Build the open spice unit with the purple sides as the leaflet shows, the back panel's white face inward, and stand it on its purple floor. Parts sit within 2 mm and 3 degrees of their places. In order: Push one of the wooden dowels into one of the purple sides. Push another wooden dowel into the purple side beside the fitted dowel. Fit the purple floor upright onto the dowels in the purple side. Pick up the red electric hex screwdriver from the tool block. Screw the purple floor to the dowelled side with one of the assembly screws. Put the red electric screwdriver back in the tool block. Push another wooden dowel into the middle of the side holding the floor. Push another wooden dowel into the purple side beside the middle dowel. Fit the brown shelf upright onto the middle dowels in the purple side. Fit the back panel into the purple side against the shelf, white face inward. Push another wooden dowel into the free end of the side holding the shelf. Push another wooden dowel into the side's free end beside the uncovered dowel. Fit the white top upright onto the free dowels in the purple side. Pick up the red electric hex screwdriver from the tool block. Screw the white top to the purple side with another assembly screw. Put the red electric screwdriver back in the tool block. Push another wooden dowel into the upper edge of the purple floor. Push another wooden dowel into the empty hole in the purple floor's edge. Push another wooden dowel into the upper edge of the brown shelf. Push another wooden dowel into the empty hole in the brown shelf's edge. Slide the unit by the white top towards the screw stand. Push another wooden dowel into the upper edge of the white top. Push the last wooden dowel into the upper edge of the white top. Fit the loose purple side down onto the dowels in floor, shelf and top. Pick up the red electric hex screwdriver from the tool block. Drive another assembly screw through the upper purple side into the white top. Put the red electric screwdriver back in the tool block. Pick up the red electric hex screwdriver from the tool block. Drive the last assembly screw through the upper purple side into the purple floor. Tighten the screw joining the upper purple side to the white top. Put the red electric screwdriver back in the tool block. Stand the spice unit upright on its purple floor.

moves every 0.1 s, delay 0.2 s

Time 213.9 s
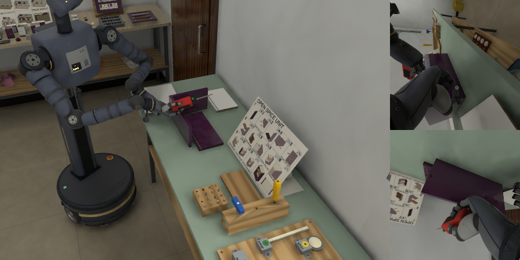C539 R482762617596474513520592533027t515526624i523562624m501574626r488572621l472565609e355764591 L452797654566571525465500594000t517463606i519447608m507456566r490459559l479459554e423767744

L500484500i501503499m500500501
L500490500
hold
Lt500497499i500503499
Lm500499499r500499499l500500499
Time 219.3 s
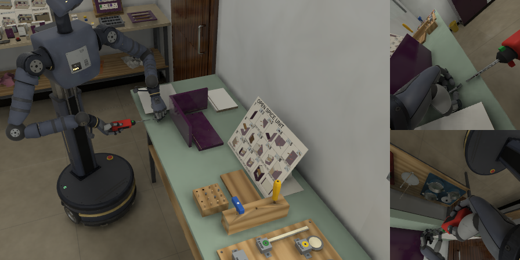C539 R398806630593507537483595525027t515526624i523562624m501574626r487572621l472566609e284774579 L446810653500600499461501592008t517469606i518437607m507457574r490460566l479461560e423760755

Li500504500
Li500504500
Rl499500500 Li500504500
Lt500499500i500504500
Lt500498500i500504500
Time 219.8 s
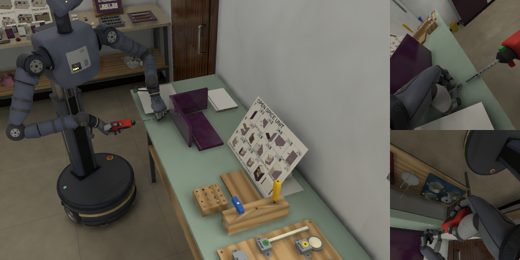C539 R398806630593507537483595525027t515526624i523562624m501574626r487572621l472566609e284774579 L446810653500600499461501592001t517465606i518441607m507457574r490460566l479461560e423760755

Rl501501500 Lt500497500i500504500
Li500504500
Lt500500499i500501499
Rl500499500 Lt501498498i501503498m500500498r500500498l500499498
Lt501497497m500500497r500500497l501500497
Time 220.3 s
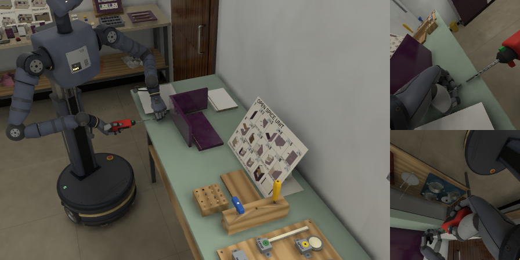C539 R398806630593507537483595525027t515526624i523562624m501574626r487572621l472566609e284774579 L446810653500600499461501592000t517463607i519445608m507457574r490460566l479461560e423760755

Lt501496498i501504498m500500497l501500497
Lm500500497r500500497l501499497
Lm500500497r500500497l501500497
Lm500500497l500500498
Lm500500497r500500497l500500498
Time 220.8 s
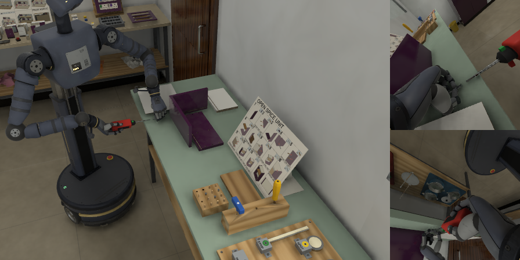C539 R398806630593507537483595525027t515526624i523562624m501574626r487572621l472566609e284774579 L446810653500600499461501592000t518462605i519446607m507457571r490460563l479461556e423760755

Lm500500497l500500498
hold
Lt501495498i501505497m500500497r499499498l500499498
Lt501492496i501508495m500499498l500499499
Lt501491496i501510495
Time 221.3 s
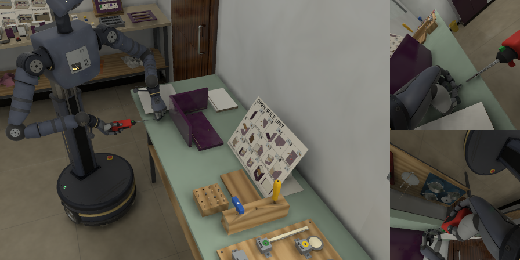C539 R398806630593507537483595525027t515526624i523562624m501574626r487572621l472566609e284774579 L446810653500600499461501592000t518462605i519446607m507457566r491460559l479460553e423760755

Lm500499499r500499499l500499499
Lt501491496m500499499
Lt501490495r500499499
Lt502490495r500499499
hold
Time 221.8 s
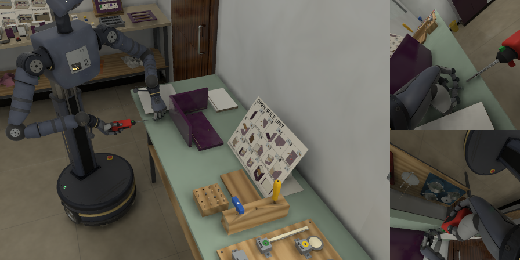C539 R398806630593507537483595525027t515526624i523562624m501574626r487572621l472566609e284774579 L446810653500600499461501592000t517462606i525449607m507455563r490458557l478459551e423760755

R502500500
R505501501
R506501502 Lt503490494i496508494r500499499
R505500502
R504500502
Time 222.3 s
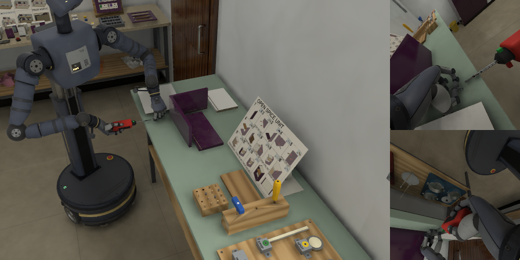C539 R399806630593507537483595525027t515526624i523562624m501574626r487572621l472566609e285774579 L446810653500600499461501592000t517462606i525449607m507455563r490458556l478459551e423760755

R504500502
R503499502 Lt504490495i500509494
R503499502
R503499501
R502499501
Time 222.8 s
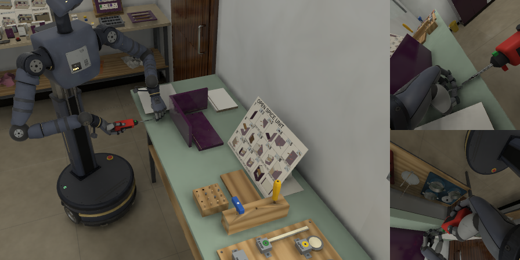C539 R401807631593507537483595525027t515526624i523562624m501574626r487572621l472566609e288776580 L446810653500600499461501592000t517462605i521448607m507455563r490457556l478459551e423760755

R502499501
R502500501
R502500501
R502500501 Lt505490496
hold
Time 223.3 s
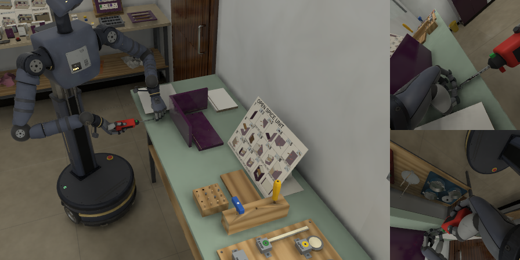C539 R403807631593507537483595525027t515526624i523562624m501574626r487572621l472566609e289776581 L446810653500600499461501592000t517462605i521448607m507455563r490457556l478459551e423760755

hold
hold
hold
hold
R495499498
R490499496
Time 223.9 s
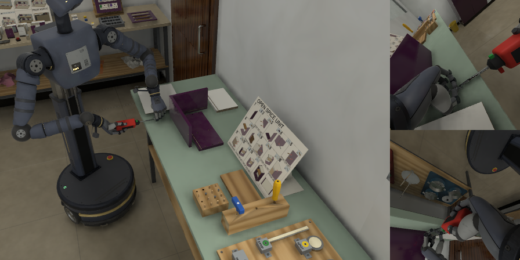C539 R403807632593507537483595525027t515526624i523562624m501574626r487572621l472566609e289777581 L446810653500600499461501592000t518462606i521447608m507455563r490457556l478459551e423760755

R488499494
R489499494
R493499497
hold
R500499500
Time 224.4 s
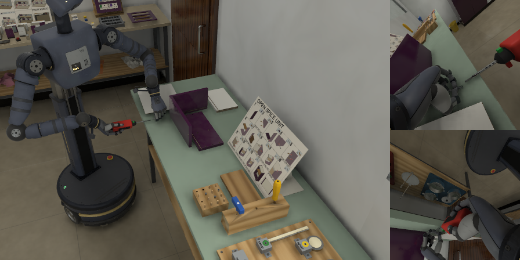C539 R399807629593507537483595525027t515526624i523562624m501574626r487572621l472566609e285774579 L446810653500600499461501592000t518461606i521447608m507455563r490457556l478459551e423760755

hold
hold
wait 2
R501500500
hold
hold
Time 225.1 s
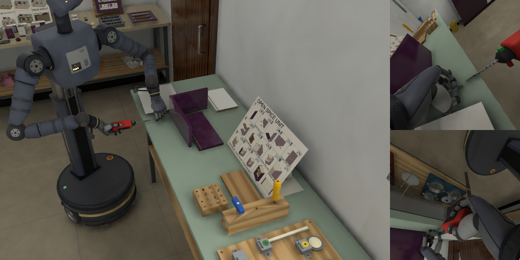C539 R398807629593507537483595525027t515526624i523562624m501574626r487572621l472566609e284774579 L446810653500600499461501592000t518462606i521447608m507455563r490457556l478459551e423760755

hold
R497500506500503500500
R495500513501507499500
R494499516501508499500
R494499516501508499500
R494500515501508499500
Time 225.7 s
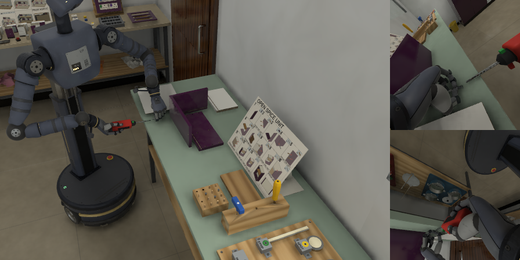C539 R398807631594507532484595526027t515526624i523562624m501574626r487572621l472566609e283776584 L446810653500600499461501592000t518462606i521447608m507455563r490457556l478459551e423760755

R495500514500507500500
R498500511500505500500
R502499507501504499500e497506522
R504500504e500505515 Lt505490495i500510493
R504500502
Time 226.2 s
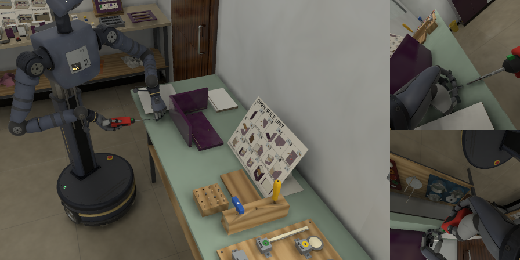C539 R395807638598506521488595528027t515526624i523562624m501574626r487572621l472566609e277782598 L446810653500600499461501592000t518462606i521447608m507455563r490457556l478459551e423760755

R503500500
Lt503490495i502509494
hold
hold
R492498497t505544478r502489496l501501500
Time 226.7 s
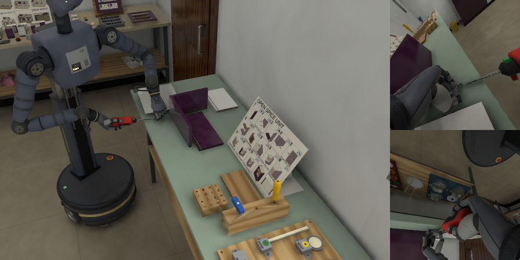C539 R397807639598505518490595529027t515526624i523562624m501574626r487572621l472566609e278783602 L446810653500600499461501592000t521462606i519447608m507455563r490457556l478459551e423760755

R486496492500499500500
R489494484500498500500
R498491477500497499500r502490497l500499500
R504490473500495498500 Lt501491496
R505490473501495498500
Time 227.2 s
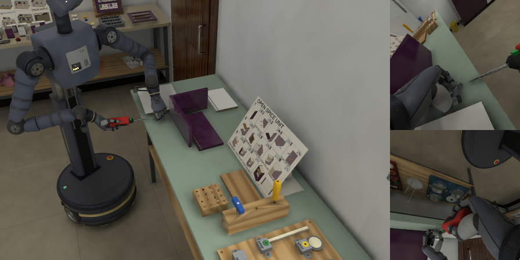C539 R393806636598505520489595529027t516526624i523562624m501574626r487571620l473566609e274780598 L446810653500600499461501592000t521462606i519447608m507455563r490457556l478459551e423760755

R505490473501495498500
R505489473500495498500
R505490472500495499500
R505490473500495499500
R505490473500495498500
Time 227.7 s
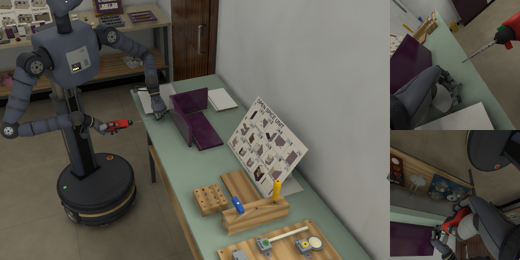C539 R395800622596502528489595528027t516526624i523562624m501574626r488571620l472566609e277772579 L446810653500600499461501592000t520462606i519447608m507455563r490457556l478459551e423760755

R505490475500496498500
R503493484
R501498495501499500500
R500500500
Re501497497
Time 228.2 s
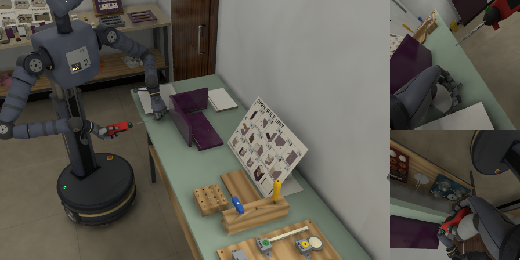C539 R398796609594500535489596527027t516526624i523562624m501574626r488571620l472565609e280762567 L446810653500600499461501592000t520462606i519447608m507455563r490457556l478459551e423760755

hold
Lt500491496i502509493
Lt500493497i502507495
Lt500498499i500503498
Lt500501500i499500500
